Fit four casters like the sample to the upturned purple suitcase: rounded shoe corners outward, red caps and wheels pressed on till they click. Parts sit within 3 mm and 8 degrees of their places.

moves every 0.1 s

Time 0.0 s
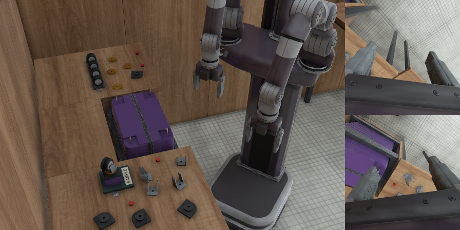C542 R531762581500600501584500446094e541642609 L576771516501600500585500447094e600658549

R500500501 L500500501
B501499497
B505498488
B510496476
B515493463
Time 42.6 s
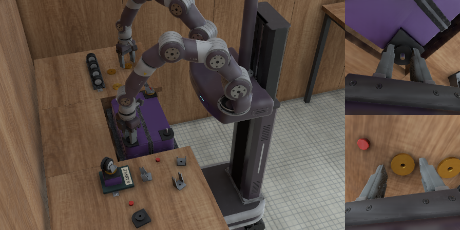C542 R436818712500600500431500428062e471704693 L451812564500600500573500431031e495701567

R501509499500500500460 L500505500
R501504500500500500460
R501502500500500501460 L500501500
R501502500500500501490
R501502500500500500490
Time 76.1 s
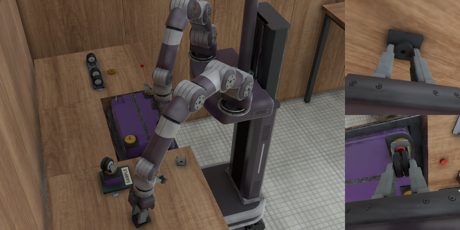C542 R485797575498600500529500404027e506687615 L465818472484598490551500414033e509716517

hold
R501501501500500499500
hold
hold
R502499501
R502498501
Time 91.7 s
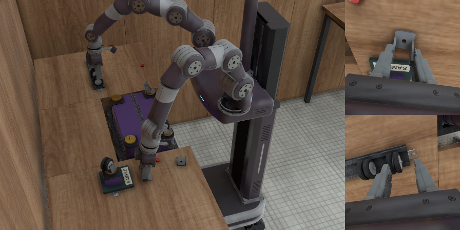C542 R406803668500600500522500403044e461705666 L467814520481598496520500402037e508698541

R492502512501495501500
hold
R500500500500500500500
hold
hold
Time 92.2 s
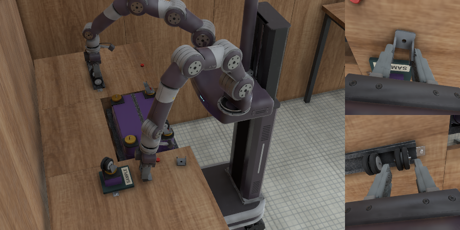C542 R403803673500600500529500404044e460708667 L467814520481598496520500402037e508698541

R500506500
R500512500
R500515500
R501514500
R502510500
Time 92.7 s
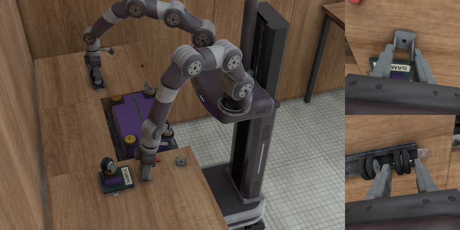C542 R403809673500600500529500404044e458711668 L467814520481598496520500402037e508698541

R501506500500500501460
R501503500500500500460
R501502500500500500461
hold
hold
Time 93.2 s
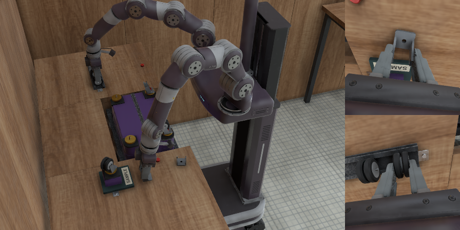C542 R403811673500600500529500404027e458712668 L467814520481598496520500402037e508698541

hold
R500499500
R500488500
R501475499
R505468498
R510467496
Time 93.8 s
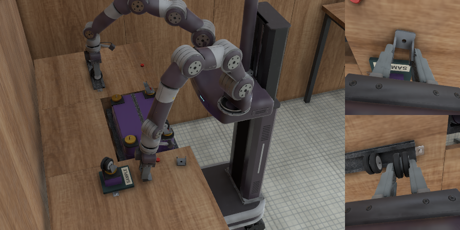C542 R403802672499600500529500404027e461706667 L467814520481598496520500402037e508698541

R521467491
R532469486
R540475482
R544482480
R546488479e534476490
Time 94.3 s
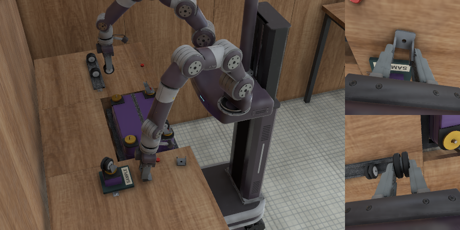C542 R422787664499600500528501404027e475688663 L467814520481598496520500402037e508698541

R547492478e533480490
R548495479
R548496479
R547499478
R547500478500499499500
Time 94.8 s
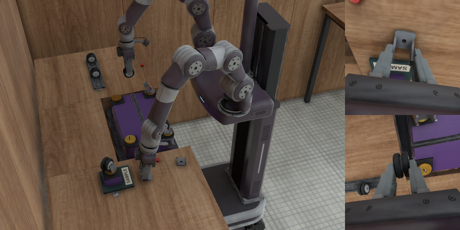C542 R447785652499600501529501404027e493677658 L467814520481598496520500402037e509699542

R545501479
R542503481
R533505485499500499500
R523506490
R513505495
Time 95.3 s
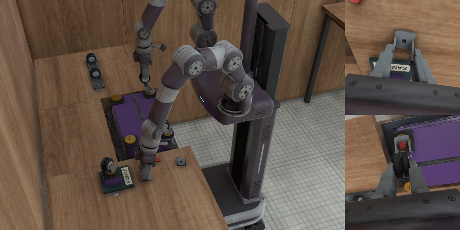C542 R464787645499600500529501404027e504674655 L467814520481598496520500402037e509699542

hold
hold
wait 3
R500500499
hold
hold
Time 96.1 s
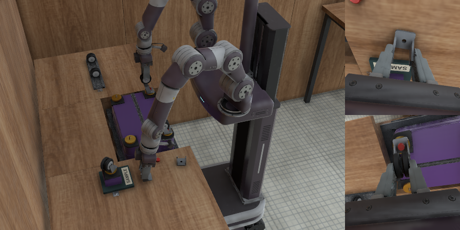C542 R465787644500600500529500404027e504674654 L467814520481598496520500402037e509699542

hold
R500504501
R500507501
R500509501
R500510500
R501507500
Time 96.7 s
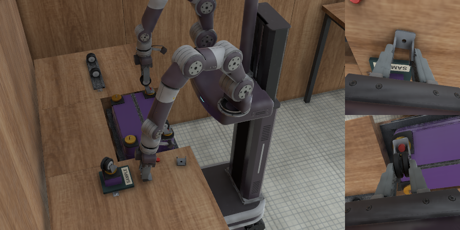C542 R464791645500600500529500404027e501675654 L467814520481598496520500402037e509699542

hold
hold
hold
R500507500
R500515500
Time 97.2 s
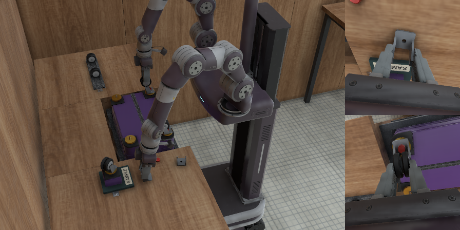C542 R465791644499600500529500404027e500676653 L467814520481598496520500402037e509699542

R500516500
R501514500
R501512500
R502513501
R502514501500499499500
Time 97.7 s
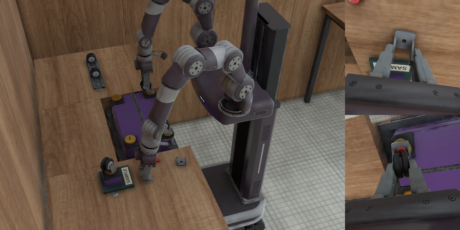C542 R464797644499600500529501404027e496678652 L468814520481598496520500402037e509699542

R502513501
R502508501
R502503501
R502502501
hold
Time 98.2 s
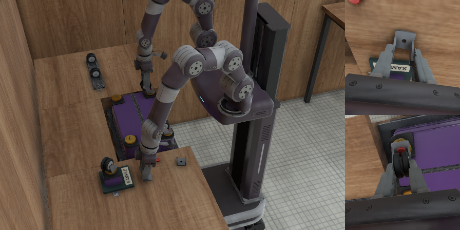C542 R464797644499600500530500405027e497678653 L468814520481598496520500402037e509699542

hold
hold
R501500501
R501499501
R501498501
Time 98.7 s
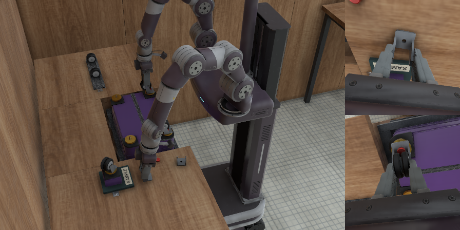C542 R464797644499600500530500405027e497678653 L467814520481598496520500402037e509699542

hold
hold
R501500500500500500512 L500496501
L500489502
R501501501 L497479508
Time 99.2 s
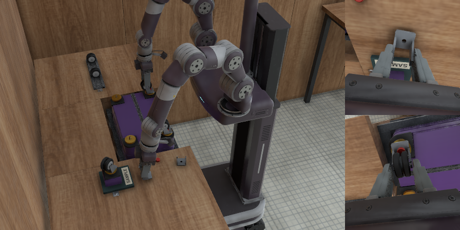C542 R465796644499600500530500405039e497678653 L467811521481598496520500402037e510697543

L494474518500499500500
L489476531
R500499500 L484479542501499500500
R500488500 L482484548501499500500
R500478503500500500495 L482489550501499500500
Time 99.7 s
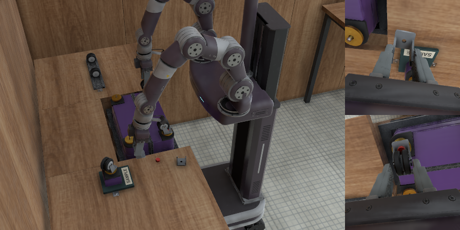C542 R464793645499600500530500405039e498677653 L460800540481598495522499403037e511689555

R499482517 L481492551501499500500
R497492533 L480494552501499500500
R494498546 L480495552
R493501554501501500500 L480496552501499501500
R493504557 L481498552
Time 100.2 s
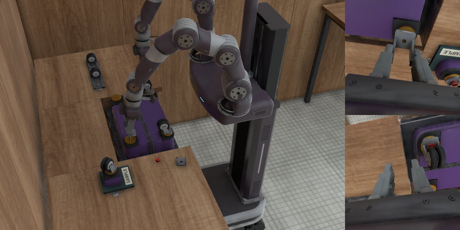C542 R462790666499600499529499404034e501675662 L449797567481598495525500403037e507689569

R493508557 L481499551501499500500
R493513557 L481499551501498500500
R493517556 L481500551
R494521554 L481500552501499500500
R494525552 L481500551
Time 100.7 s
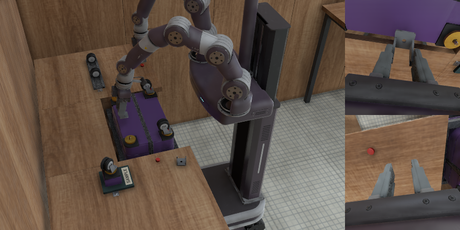C542 R458798695500600499529499404034e493681677 L438796594482598494527499404037e501695583

R494527549502501500500 L480500551501499501500
R495527544 L481501550
R497523534 L482501548501499500500
R498518524 L484501544501499500500
R499510513 L487501536
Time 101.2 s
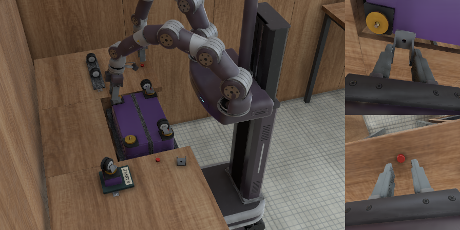C542 R455809713500600499528499404034e485692692 L428796619482598494529499404037e495706597

L491501526
L495500513
hold
hold
L501500499500499500500
hold
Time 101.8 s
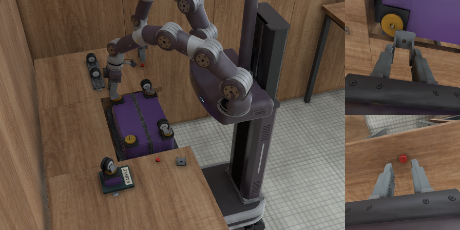C542 R455810713500600500528500404034e485693693 L426796624482598494530500404037e493710601

hold
hold
R501500499
hold
L501500498
R501499499
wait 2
R501500499
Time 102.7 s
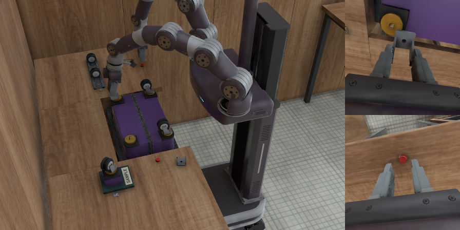C542 R455810713500600500528500404034e485693692 L426796624482598494530500405037e493710601

R501504499 L501501504
R501512499 L501502511
R501518499 L502504516
R501518499 L502505518
R501515499500500500500 L502507514
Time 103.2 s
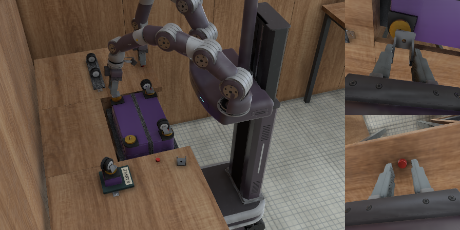C542 R455816713500600500528500404034e482697694 L426798630482598494530500405037e493713604

R501510500 L501507506
R501505500500500500466 L501508501
R501502499 L501508499
L501506499
hold
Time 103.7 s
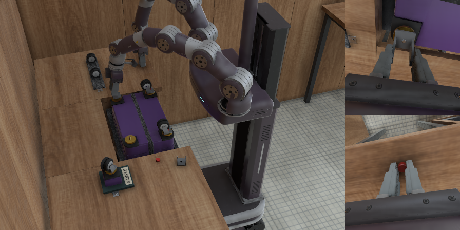C542 R455819713500600500528500404016e481699695 L427802632482598494530500405037e492716606

L501501499
hold
hold
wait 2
L500502500
L500504500
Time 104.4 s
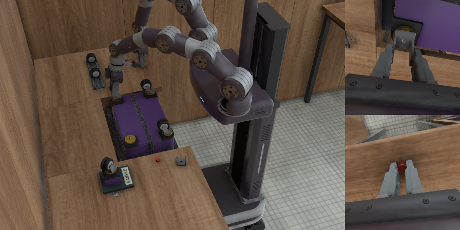C542 R455819713500600500528500404016e481699695 L426802632482598494530500405037e492716606

L501504499
R501500499 L501502499500500500512
R501495499 L501501499
R500488499500501500500
R499476496500504500500
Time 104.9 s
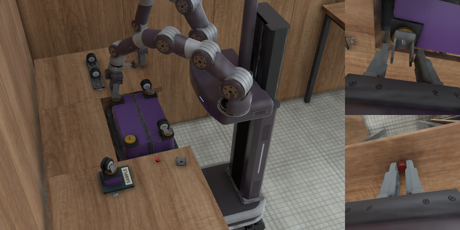C542 R455815713500600500527500404016e482698694 L426804631482598494530500405049e492717606

R498467491500509500500 L501499500
R495463479500515500500 L501493499
R491464467499520500500 L501487499
R488469458499524500500 L501480499
R486476452499527500500 L502478497500500500505
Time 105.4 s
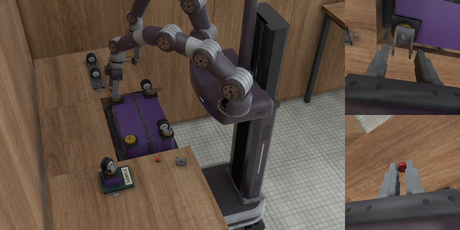C542 R451799700500600501498501400016e488685682 L427798631482598494530500405049e493714605

R485484449499528500500 L505484485501496500500
R484488448499528500500 L510492470501491499500
R484491447499528501500 L515497458501488498500
R484494446499528501500 L517498451500486498500
R484496446498528500500 L519499449500484498500
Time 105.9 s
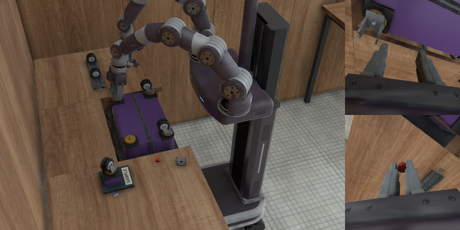C542 R442792671500600501445501417016e487682667 L433794612485599492548501412054e497703596

R484498446498529501500 L520500449501484497500
R484499446499529501500 L522501449501484497500
R484500447499528501500 L525501450501484498500
R485502449499527500500 L527501452501485498500
R486503453498525501500 L528502453501484497500
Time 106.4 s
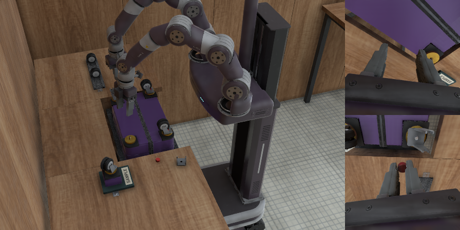C542 R433792643501600501411501455016e482685653 L446794586491599492571501429054e502693583

R489504463499520501500 L530503455501484497500
R492505474499514501500 L533504457501484498500
R496504486499508500500 L535505459501484498500
R499502495 L537505460501484498500
L540506462502484499500
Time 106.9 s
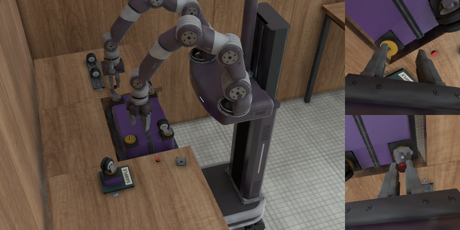C542 R430794634500600500404500472016e478689647 L462796566496600493587500450054e510687571

L541507465502484499500
L543508467501484498500
L544508468501484498500
L544509469502485499500
L545510471502485499500
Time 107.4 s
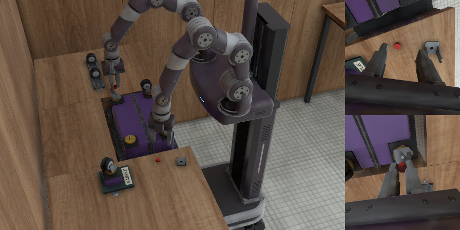C542 R430794634500600500404500472016e478689647 L487801548498600498598501480054e520683561

L544510474501485499500
L540509476501487499500
L532508481501490499500
L524506486501492499500
L514503493
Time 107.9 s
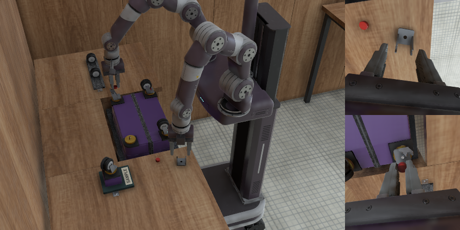C542 R430794634500600500404500472016e478689647 L504805538499600501600501500054e527683552

L505501498
hold
hold
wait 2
R501500501
hold
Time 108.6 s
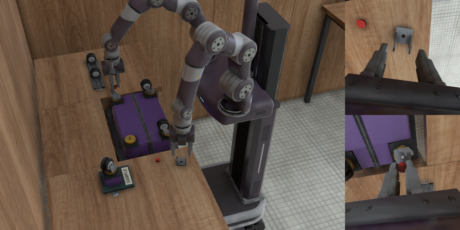C542 R430794634500600500404500472016e479689647 L504805538500600500600500500054e527683552

R500500501
hold
hold
R501505501500499501500 L500509500
R501510501 L500517500
R501512500500499500500 L500520500
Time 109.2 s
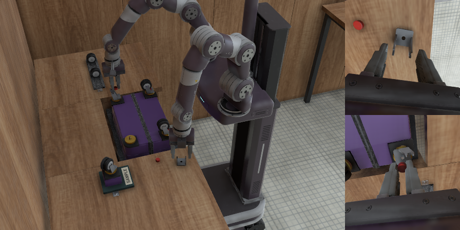C542 R430796634500600500404500471016e478690647 L504809538500600500600500500054e524686550

R500511500 L500518500
R501511500 L501514501
R501511500 L501508501499499500460
R501507500 L501504500499499500460
L501502500500500500463
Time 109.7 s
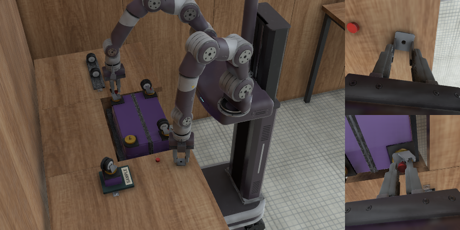C542 R430801634500600500405500470016e475693646 L504814538500600500600500500037e520690548

hold
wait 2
R500500500
hold
hold
R501506500 L501497500
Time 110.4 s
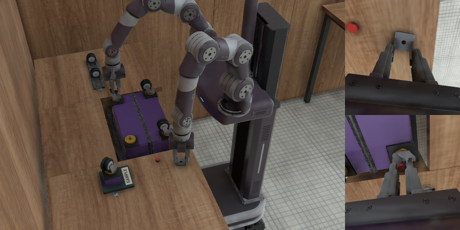C542 R430801634500600500405500470016e475693646 L504814538500600500600500500037e520690548

R501511500 L500490501500501500500
R500510500 L496479502500505500500
R500506500500500500510 L489471504500511500500
R501504501500500500506 L476471508500518500500
L464475512501525500500
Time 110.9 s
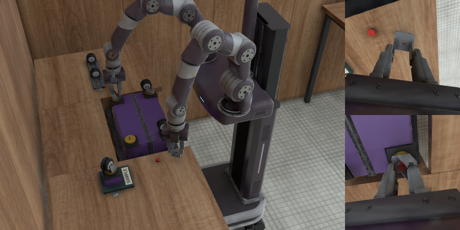C542 R430805634500600500404500470022e473695646 L499803539500600499599500484037e525683554

L456482515501528500500
L454488516501530500500
L452493516500530500500
R501500500 L452495516500530501500
R502497500 L452497516501531501500
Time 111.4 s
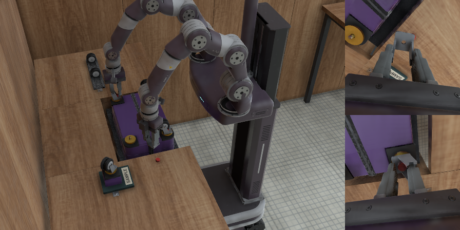C542 R430805634500600500405500470022e474695646 L474797547501600499577499436037e515685559

R504495501 L452499516501531501500
R511496503 L454500515500529501500
R517499505 L457500514500527501500
R513502504 L466500512500522501500
R505505502 L476501508500516501500
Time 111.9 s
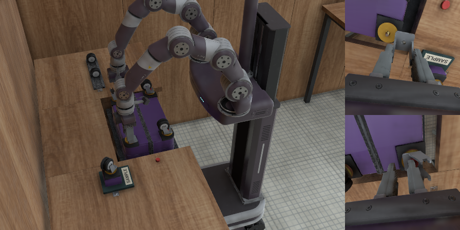C542 R435804636500600500405500470022e477692647 L452796554501600500537499407037e502693562

R501510501 L487501504500508501500
R501514500
R502516500 L500500501
R501519500
hold
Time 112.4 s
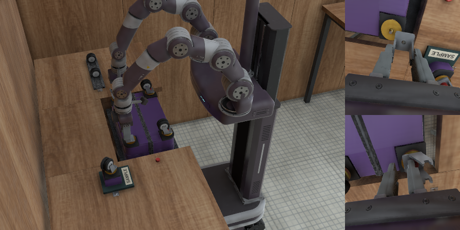C542 R435806636497600500404497470022e476694647 L449796555500600499530500405037e500694563

hold
R502510501
R502503501
R501501500
hold
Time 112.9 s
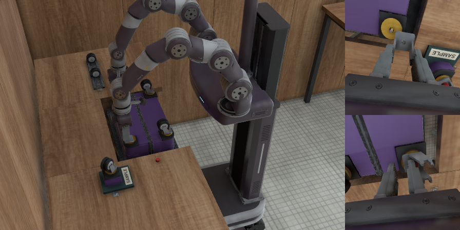C542 R435806636499600500405499470022e476693647 L448796555500600500530500405037e500694563

hold
hold
L501502507501501500500
L501503515
L502504519500500500500
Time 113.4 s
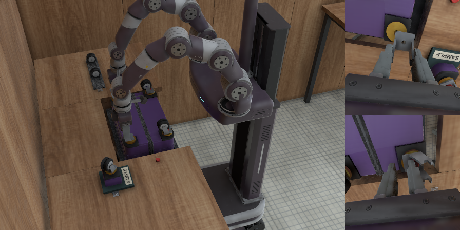C542 R435806636499600500404500470022e476693647 L448797559500600500529500404037e500694564

L502506517
L501507510
L501508504
L501509501
L501508500
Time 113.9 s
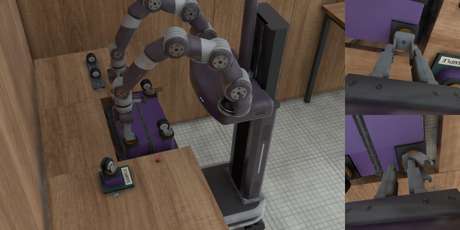C542 R435806636499600500404499470022e476693647 L448801563500600500530500404037e499696567

hold
L501502500
hold
hold
R501495500 L500502500
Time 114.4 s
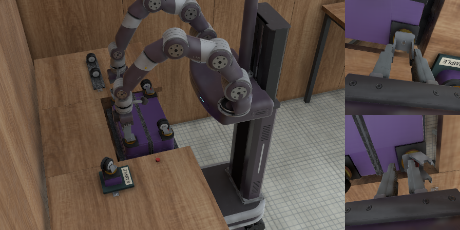C542 R435806636500600500404500470022e476693647 L448802563500600500530500404037e498697567

R501487500 L500504500
R501478500 L501504500
R500474502500499500522 L501502500500500500512
R494478512501491500500
R485485523501481500500
